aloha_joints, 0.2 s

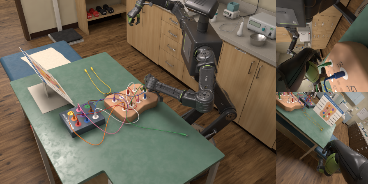R joints 82 90 -60 101 110 -78 -23, 403 -430 1109, -1 1 -100, 81 58 0, 11, tips 17 28 107, 17 66 108, 6 43 74, -10 40 66, -21 39 60. L joints 65 75 -74 118 131 -52 -127, 385 168 983, 53 -51 -68, 69 72 0, 12, tips 18 -28 107, 17 -66 108, 6 -44 73, -10 -41 65, -21 -39 59. Torso joints 428. Base. Camera 550 1476 1989, -7 -78 -62, -100 9 1
[1.136, 1.305, -1.284, 2.066, 2.291, -0.916, -2.219, 0.13, 0.018, -0.028, 0.107, 0.017, -0.066, 0.108, 0.006, -0.044, 0.073, -0.010, -0.041, 0.065, -0.021, -0.039, 0.059, 1.436, 1.577, -1.048, 1.756, 1.912, -1.359, -0.400, 0.12, 0.017, 0.028, 0.107, 0.017, 0.066, 0.108, 0.006, 0.043, 0.074, -0.010, 0.040, 0.066, -0.021, 0.039, 0.060, 0.428, 0.000, 0.000, 0.000]

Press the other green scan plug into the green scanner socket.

[1.147, 1.337, -1.265, 2.087, 2.311, -0.936, -2.211, 0.13, 0.017, -0.028, 0.107, 0.018, -0.067, 0.108, 0.006, -0.044, 0.074, -0.010, -0.041, 0.065, -0.021, -0.039, 0.060, 1.436, 1.578, -1.049, 1.757, 1.913, -1.359, -0.400, 0.12, 0.017, 0.028, 0.106, 0.017, 0.066, 0.108, 0.006, 0.044, 0.074, -0.010, 0.040, 0.066, -0.021, 0.039, 0.060, 0.428, 0.000, 0.000, 0.000]
